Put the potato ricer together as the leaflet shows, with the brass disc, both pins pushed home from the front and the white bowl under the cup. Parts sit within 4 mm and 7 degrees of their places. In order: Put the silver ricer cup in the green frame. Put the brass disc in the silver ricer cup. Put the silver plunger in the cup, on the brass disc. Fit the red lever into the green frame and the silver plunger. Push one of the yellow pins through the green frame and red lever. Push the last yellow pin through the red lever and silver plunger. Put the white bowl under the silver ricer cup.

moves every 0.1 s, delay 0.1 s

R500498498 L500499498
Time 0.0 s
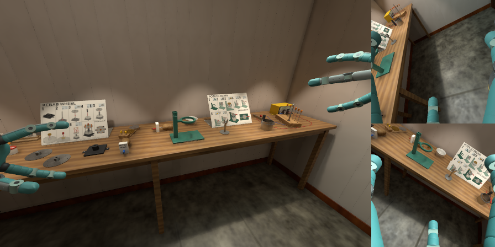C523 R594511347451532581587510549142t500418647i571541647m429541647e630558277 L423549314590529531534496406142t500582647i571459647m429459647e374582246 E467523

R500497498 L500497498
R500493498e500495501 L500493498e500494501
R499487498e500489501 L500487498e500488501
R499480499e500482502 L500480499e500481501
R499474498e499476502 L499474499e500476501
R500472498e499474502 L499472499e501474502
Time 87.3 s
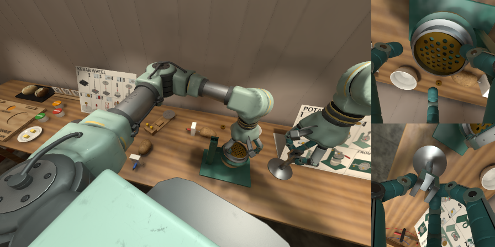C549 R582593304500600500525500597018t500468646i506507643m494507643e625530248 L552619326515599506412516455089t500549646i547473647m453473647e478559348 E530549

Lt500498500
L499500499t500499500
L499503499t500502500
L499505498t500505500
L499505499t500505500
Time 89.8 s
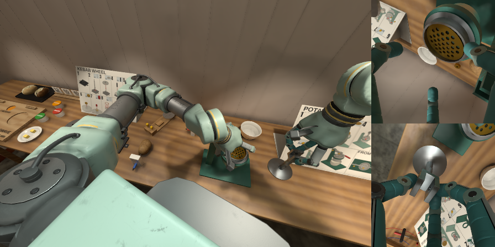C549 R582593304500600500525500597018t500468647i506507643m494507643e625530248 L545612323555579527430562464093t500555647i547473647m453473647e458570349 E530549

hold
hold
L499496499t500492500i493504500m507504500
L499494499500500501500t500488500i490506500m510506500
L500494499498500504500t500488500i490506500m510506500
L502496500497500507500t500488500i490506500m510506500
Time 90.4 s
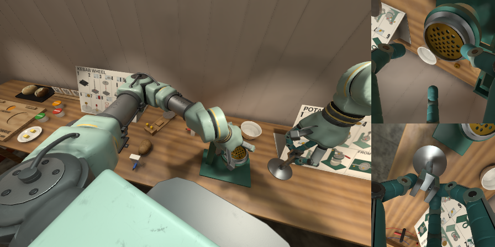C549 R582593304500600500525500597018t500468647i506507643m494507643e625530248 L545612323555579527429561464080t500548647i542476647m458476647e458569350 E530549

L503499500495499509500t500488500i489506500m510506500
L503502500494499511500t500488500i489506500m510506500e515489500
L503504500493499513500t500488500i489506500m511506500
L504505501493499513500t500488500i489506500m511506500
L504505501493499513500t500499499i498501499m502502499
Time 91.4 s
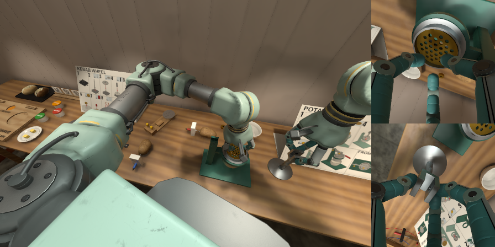C549 R582593304500600500525500597018t500468647i506507643m494507643e625530248 L547615323527595513416530455027t500521646i518489646m481489646e470558349 E530549

L504505501493499513500t500494498i493504497m507504497
L503505501494499513500t500500501i500500501m501500500
L503505501494499513500t500502501i502499501
L503506500494499512500
L502505500495499509500
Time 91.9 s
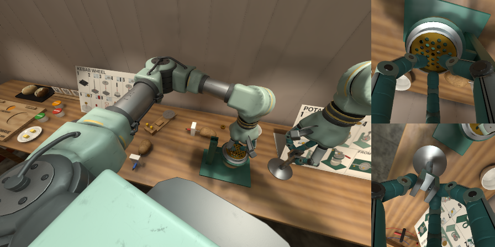C549 R582593304500600500525500597018t500468647i506507643m494507643e625530248 L549618324508600505413510451021t500519647i516491646m484491646e479555348 E530549

L501505500
L499505500499500503500
L498505500
L498505499
L499504499
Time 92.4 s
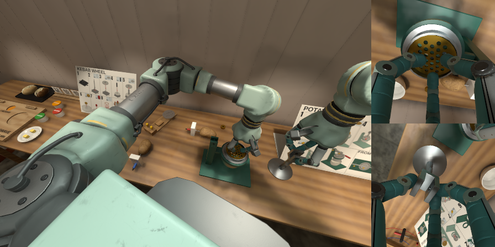C549 R582593304500600500525500597018t500468647i506507643m494507643e625530248 L549620324500600500413500450024t500520647i517490647m483490646e483555346 E530549

L499505499
L499505499
L499506499
L499505499
L499506499
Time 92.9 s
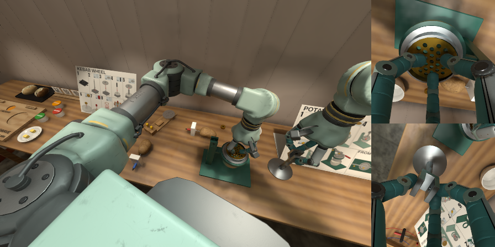C549 R582593304500600500525500597018t500468647i506507643m494507643e625530248 L549623324499600500413499450024t500520647i517490647m483490646e483557346 E530549

L499506500
L498507500
L498507500e499512499
L499507499
L499506499
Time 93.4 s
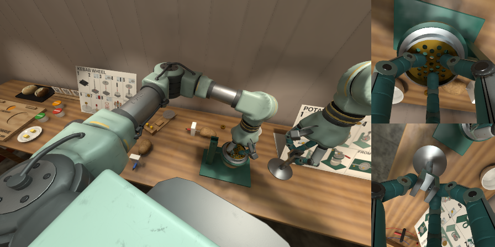C549 R582593304500600500525500597018t500468647i506507643m494507643e625530248 L549626324499600500413499450023t500519646i517490647m483490646e483560346 E530549

Lt500501501
hold
Li501499501m499500501
hold
Li501498501m499499501
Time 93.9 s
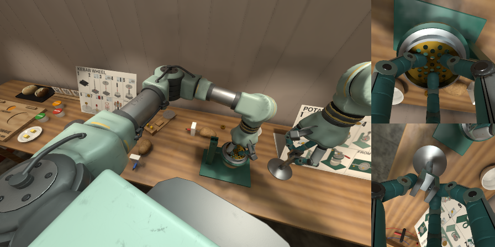C549 R582593304500600500525500597018t500468647i506507643m494507643e625530248 L550627324500600500413500450023t500520647i517491646m483490646e483561346 E530549

hold
L498500499
L498496499m499499501
L498489500
L498481500i502498502
L499477500i500500501
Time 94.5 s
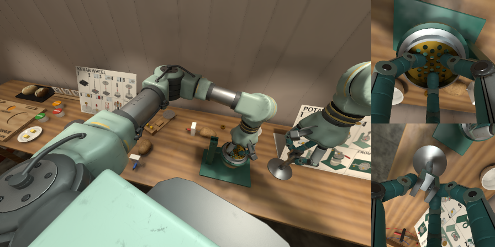C549 R582593304500600500525500597018t500468647i506507643m494507643e625530248 L549626324499600500413500450024t500520647i517490647m482490647e483560346 E530549

L498479498i500501500
L499485499i499501499m501500500
L498491499
hold
hold
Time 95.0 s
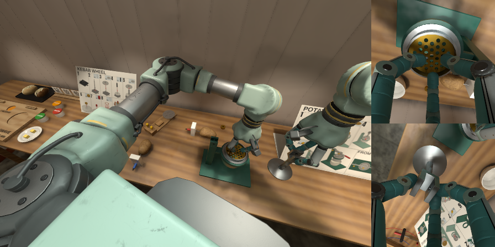C549 R582593304500600500525500597018t500468647i506507643m494507643e625530248 L549619324499600500413500450024t500520647i517490647m483490647e483555346 E530549

hold
hold
R494491497t500526490i482485484m518486485 L496492502502501499500t500507500i507496500m493497500
R488483495500499500500t500529487i478483479m522484480 L492484507506503498500t500516500i514492500m486492500
R476470494500496500500 L484472515511505497500t500515500i514492500m486492500
R465461495499494500500t500529487e484474513 L476463523515507496500i509495500
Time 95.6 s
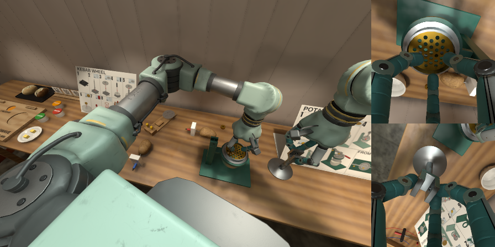C549 R581592303500600500524500597018t500469646i505508643m494508643e624529248 L548617325500600502413501451038t500528647i523487647m477487647e482553346 E530549

R454457501499491500500 L469457531519509495500
R448461509498489500500 L463458538521510495500e456476509
R446475521498490500500m521483481 L459462543522511495500e448485509
R449491532498493500500 L457468546522511494500
R456512540499498500500 L455474548522511494500
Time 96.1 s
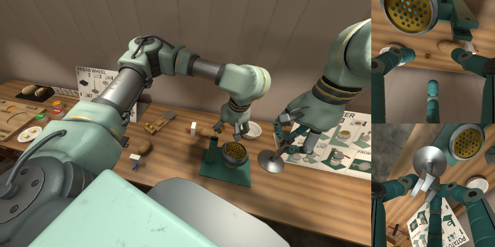C549 R564577305500600499513501599018t500469646i505508643m494508643e615517257 L537602339508596526408518465058t500537647i532482647m468481647e468542350 E530549

R465528544499502501500 L455479550522510494500
R477541542499507501500 L454484550522510494500
R486546538499510501500 L454488550523510494500
R494541529500510500500e485536525 L453492550523511494500
R498531520500509500500 L453495550523510494500
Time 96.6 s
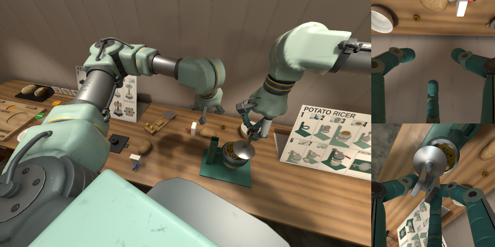C549 R551588321499600496516504599018t500469646i505508643m494508643e601524274 L520594359522583551407534487058t500537647i532482647m468481647e440546350 E530549

R500518510 L454498549522510494500
L457500546520509495500
R501501500 L465500538517508496500
L474500528513506497500
L485499516
